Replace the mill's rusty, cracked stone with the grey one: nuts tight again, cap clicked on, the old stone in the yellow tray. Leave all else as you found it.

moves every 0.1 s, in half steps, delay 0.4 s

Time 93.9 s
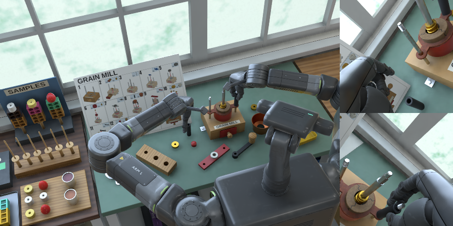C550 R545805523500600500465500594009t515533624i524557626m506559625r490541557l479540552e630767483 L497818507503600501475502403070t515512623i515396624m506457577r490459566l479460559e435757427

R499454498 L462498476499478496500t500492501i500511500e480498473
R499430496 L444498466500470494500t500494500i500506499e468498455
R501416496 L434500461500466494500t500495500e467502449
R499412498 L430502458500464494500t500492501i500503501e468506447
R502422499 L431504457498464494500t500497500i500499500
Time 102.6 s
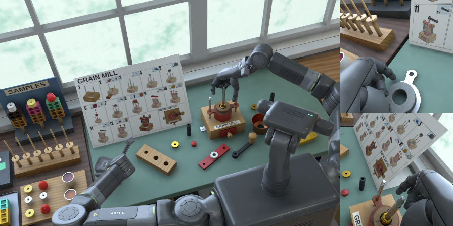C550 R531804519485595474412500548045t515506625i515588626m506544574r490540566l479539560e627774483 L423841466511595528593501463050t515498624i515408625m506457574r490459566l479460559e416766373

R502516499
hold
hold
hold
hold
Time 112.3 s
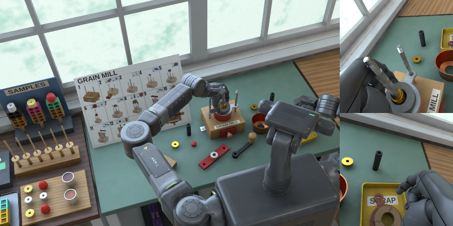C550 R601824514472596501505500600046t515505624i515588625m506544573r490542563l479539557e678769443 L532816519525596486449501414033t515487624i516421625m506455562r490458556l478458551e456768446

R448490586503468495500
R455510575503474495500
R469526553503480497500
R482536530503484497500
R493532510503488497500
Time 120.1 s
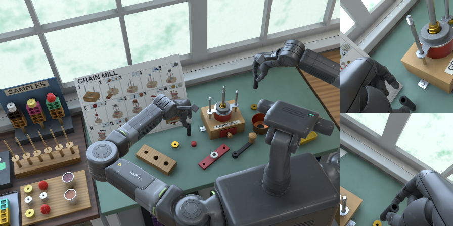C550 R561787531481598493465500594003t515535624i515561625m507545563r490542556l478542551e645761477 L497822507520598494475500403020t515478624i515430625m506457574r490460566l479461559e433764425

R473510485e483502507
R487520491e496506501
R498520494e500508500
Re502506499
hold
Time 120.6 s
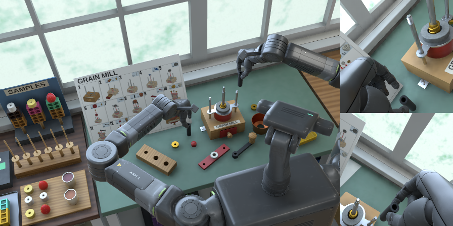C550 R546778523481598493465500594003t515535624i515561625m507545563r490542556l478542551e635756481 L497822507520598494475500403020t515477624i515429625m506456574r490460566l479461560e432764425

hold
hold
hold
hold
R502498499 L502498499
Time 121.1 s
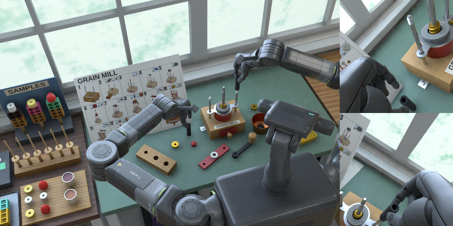C550 R545781523481598493465500594003t515535624i515561625m507545563r490542556l478542551e636757481 L497822507520598495475500403020t515477624i515429625m506456574r490460566l479461560e433764424

hold
hold
L501498498
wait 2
R501506498501500502500
R503516497501500504500
R503520497
R501516496
hold
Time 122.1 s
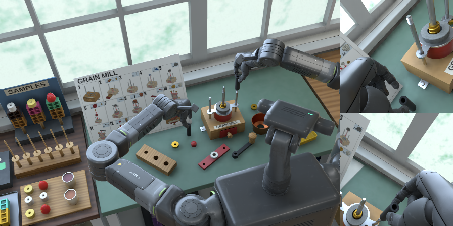C550 R545781523480598493465500594003t515535624i515561625m507545563r490542556l478542551e636757481 L497822507520598495475500403020t515477624i515429625m506456574r490460566l479461560e433764425

R499502498
hold
hold
hold
R501516498 L499510498t500495500i500504500
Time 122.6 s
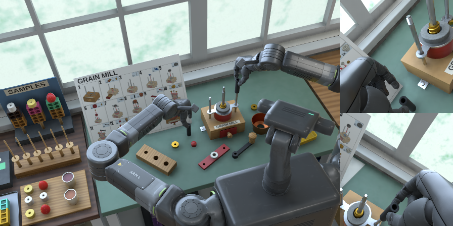C550 R545785523479598493465499594003t515535624i515561625m507545563r490542556l478542551e637759480 L497822507520598495475500403020t515477624i515429625m506456574r490460566l479461560e433764425

R501538498 L498522499
R501556498 L498532499
R499560498 L499530498t500496500i500504500
R499558498 L501522498
R501552498 L501510498t500497500i500504500
R501538498 Lt500497500i500504500
R501524498 L499500498t500497500i500504500
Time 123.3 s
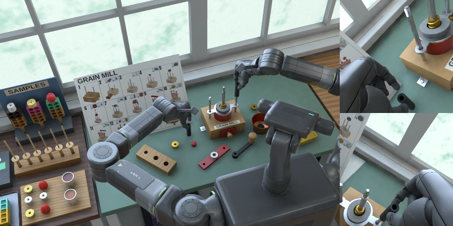C550 R545793523479598493465499594003t515535624i515561625m507545563r490542556l478542551e638764480 L497827507520598494475500403013t515473624i516432625m506457574r490460566l479461560e433767425

R499510498 Lt500497500i500504500
L499498498t500496500i500504500
Lt500499500i500502500
Lt500494498i501506498m500500499r500500499l500500499
Lt501490496i502510496m500500497r500500497l500500497
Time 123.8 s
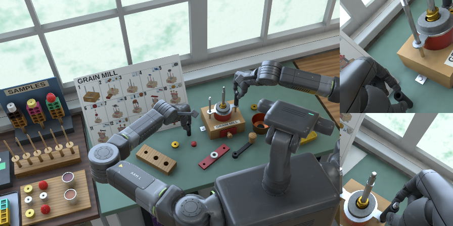C550 R545804523479598493465499594003t515535624i515561625m507545563r490542556l478542551e639769479 L497829507520598495475500403006t515468624i516438625m506457574r490460566l479461560e433768425

Lt501489496i502511496l501500497
Lt501488497m500500497r500500497
Lm500500497r500500497l501499498
Lm500500497l500500498
Rt501510497i502491498r500501499 Li501511497m500500497r500500497l500500498
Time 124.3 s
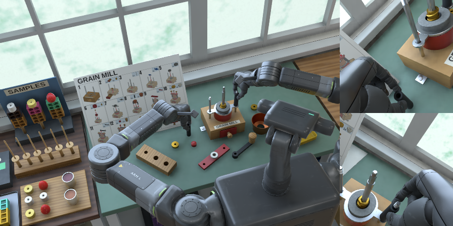C550 R545804523479598493465499594003t515535624i515561625m507545563r490542556l478542551e639769479 L497829507520598495475500403004t515467624i516440625m506456572r490460564l479461558e433768425

Rt500498501i500504502m500495508r500501500 Lm500500497r500500497l500500498
Rt499478503i501519503m498504537r500499502l501499501
Rt499466502i505533501m498538559r500498506l500500503 Lm500500497r499499497l500499498
Rt500460498i505532499m495558550r500499506l501497505
Ri505522498m498552526r500499504l500498504 Li502511496m500500497l500499498
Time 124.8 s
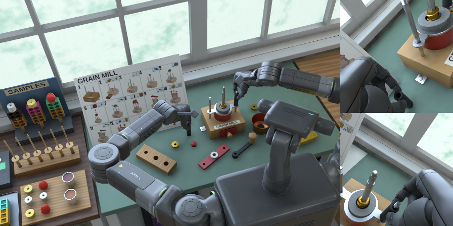C550 R545804523479598493465499594004t515535624i516562625m507545563r490543556l478542551e639769479 L497829507520598495475500403003t515466624i516440625m506456568r491460560l479460555e433768425

Rt501484496i504513497m503526504r500500502l500499503
Ri503508498m504514500r500500502l500500502 Lm500499498r500499499l500499499
Rt500496499r500500502
Rt500503501i501503499m501502499r500500502l500500502
R501488498t500500501m500501500r500500502 L501490498r500498499
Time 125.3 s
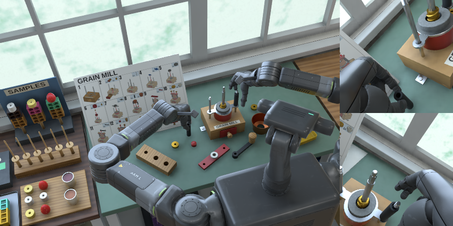C550 R545804523479598493465499594090t515493624i521600626m503596626r490541562l478540556e639769479 L497829507520598495475500403003t515467624i516440625m507456564r490459557l478459552e433768425

R501474498 L501476498
R501458498l501500501 L502454499
R503452497e499474504 L502434499
R514464492499498502500e513480496 L507414502e499462502
R531490485l500499501 L513402502e504454505
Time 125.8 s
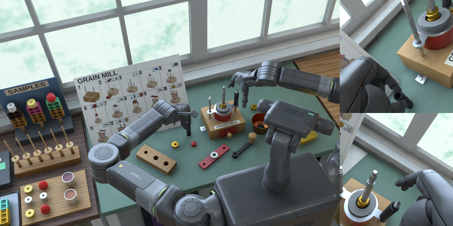C550 R545803523479598493465499594096t515490623i523603625m506604625r490541565l478540558e639768479 L497828507520598494475500403004t515467624i516440625m507455563r490457556l478458551e433767425

R552516477497496505500 L523392506e512448511
R568546470498494507500 L529396508e518454518
R576568468496494507500 L537398512e526454526
R572578467494494508500 L542402515e531452527
R564584471494494508500 L549408517
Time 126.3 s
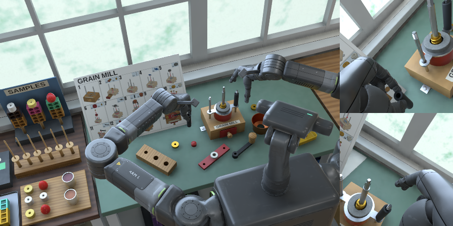C550 R549796521478597493464499593096t515489623i523602625m506605626r490541566l479539560e645765477 L498809508520598495475500403004t515467624i516440625m507455563r490457556l478458551e433757426

R553588474496494507500 L554418520
R537580483498494507500 L556438519
R520562490497496505500 L549460517
R509538495499498502500 L532488511
L516508506
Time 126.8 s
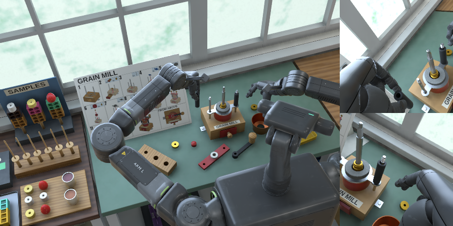C550 R566815513472595488459500591096t515489623i523602625m506605626r490541566l479539560e663773462 L509785512520598494475500403004t515467624i516440625m507455563r490457556l478458551e442746433

L506516500
R497496497500500500500
Ri500502499
R499498498
hold
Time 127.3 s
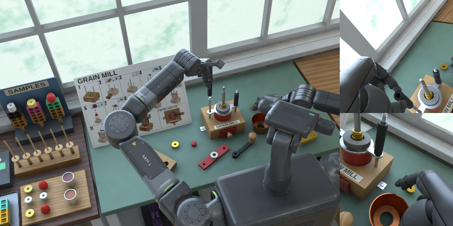C550 R570827512469594486457500590096t515489623i523603625m506605626r490541566l479539560e665776459 L518780516520598494475499403004t515467624i516440625m507455563r490457556l478458551e448744438

hold
hold
L495498497
R495496497
hold
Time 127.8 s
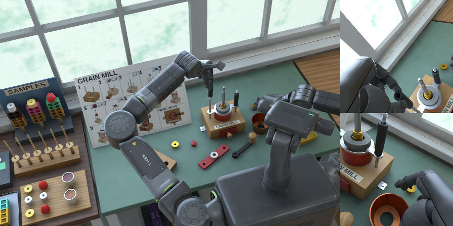C550 R570827512469594485457500590096t515489623i523600626m506605626r490541566l479539560e665776459 L519781516520598494475500403004t515467624i516440625m507455563r490457556l478458551e448744438

hold
R499498498
hold
R499500498 L499500498
R499510498 L499506498
R500520500 L499514498502500499500
R500528500 L497516497
R499526498 L497514497
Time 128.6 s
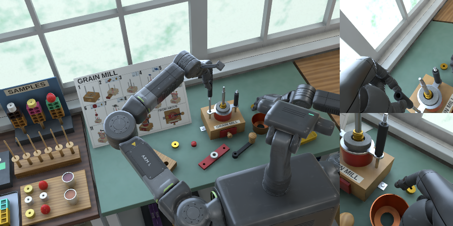C550 R570827512469594485457500590096t515489623i523600626m506605626r490541566l479539560e665776459 L518781516520598495475500403004t515467624i516440625m507455563r490457556l478458551e448744438

R499518496 L499508498
R499508498 L499502498
hold
hold
Rt500502501i501503499 L497500497
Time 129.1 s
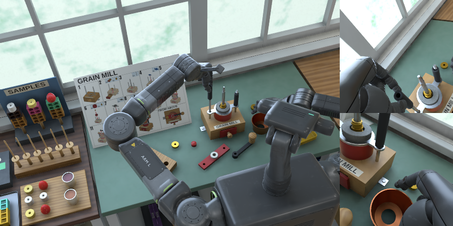C550 R570833512469594485457500590096t515489623i523600626m506605626r490541566l479539560e665778459 L518785516520598495475500403004t515467624i516440625m507455563r490457556l478458551e447746438

Rt500509501i501499499m500496499 L499516496e498504499
R497496497i500499499 L499538496e499514502
Ri500500499m500496500 L499554498e496520501
Rt500505500m500494500 L498560499
Rt500506500m500494500 L499560498
Ri500506498m500495500 L499552498
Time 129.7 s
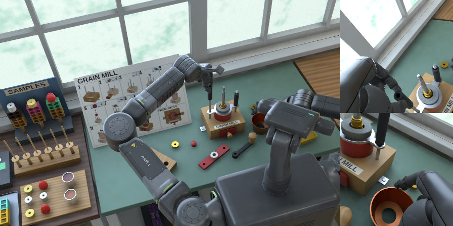C550 R570833512469594485457500590091t515494624i524598627m506603625r490541566l479539560e665778459 L518787516520598495475500403004t515467624i516440625m507455563r490457556l478458551e447748438

Rt499500500i500508498m500494500 L499538496
Rt500499500m500495500 L499524496
Rm500495500 L499510498
Rm500495500 L499502498t502488496
Rm500495500
